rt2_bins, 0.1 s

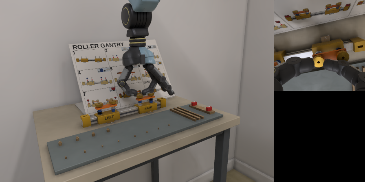R 739 -444 70, 0 1 -100, -91 -41 0, 16, tips 0 -22 159, 30 113 166, 0 18 161, -30 113 166. Camera 618 261 272, 18 -95 -26, -98 -17 -5

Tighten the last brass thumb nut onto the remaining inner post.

0 128 128 128 127 127 92 253 128 128 128 128 126 129 128 128 128 128 126 129
